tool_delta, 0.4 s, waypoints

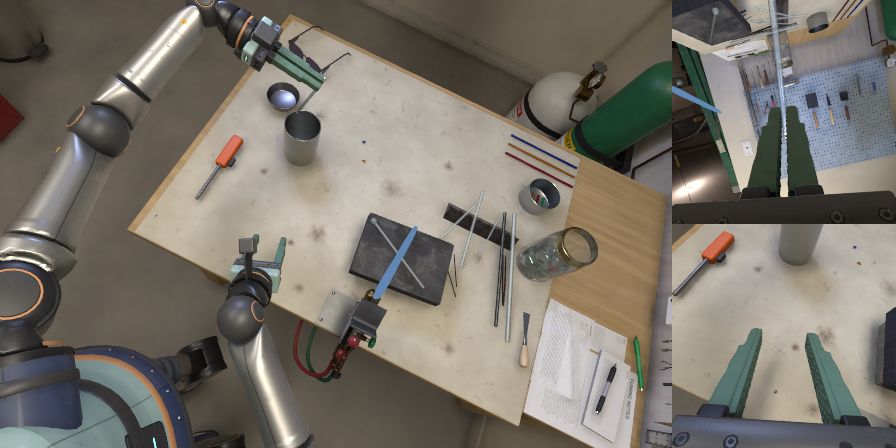R -27 735 232, 13 66 74, 99 -8 -9, 44. L 48 578 508, 89 29 -36, 41 -15 90, 4. Camera 1644, 14 93 35, 99 -15 0

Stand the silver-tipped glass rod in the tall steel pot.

R500500500 L577487524500501500496
